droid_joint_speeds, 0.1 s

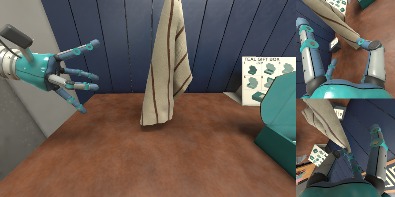R joints 108 38 -67 102 67 -102 95, 506 -66 461, 71 -12 -70, 68 -18 71, 0, tips 0 0 123, 76 0 122, 0 9 126, -75 0 122. L joints 69 79 -90 126 -137 -4 -56, 422 146 239, 37 -85 -38, -92 -40 0, 70, tips 0 42 124, 93 0 111, 0 -42 124, -95 0 110. Torso joints 502. Base. Head 0 28. Camera 168 0 323, 88 0 -47, 0 -100 0

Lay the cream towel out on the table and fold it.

[0.05, -0.01, -0.10, -0.08, 0.07, 0.01, 0.44, 1.00, 0.000, 0.000, 0.000, 0.000, 0.000, 0.000, 0.000, 0.000, 0.000, 0.000, 0.000, 0.000, 0.16, -0.03, -0.20, -0.12, -0.02, -0.22, 0.08, 0.44, 0.000, 0.000, 0.000, 0.000, 0.000, 0.000, 0.000, 0.000, 0.000, 0.000, 0.000, 0.000, 0.004, 0.000, 0.000, 0.00, 0.00, 0.00]
